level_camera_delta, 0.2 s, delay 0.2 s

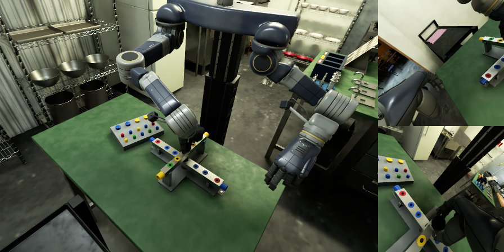R 24 547 540, 0 100 0, 33 0 95, 34, tips 15 19 124, 24 69 126, 6 68 126, -10 40 66, -22 39 59. L 277 469 349, -1 100 0, 75 1 66, 37, tips 15 -21 125, 23 -72 125, 6 -73 125, -10 -40 66, -21 -39 59. Base. Camera 1527, 4 64 77, 100 -6 0

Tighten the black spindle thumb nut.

R499500498499580499482t503525494i498488497m500489495r500500496l501500497 L500500500500500500500t500501500i500500500m500500500r500500500l500500500 B500500500
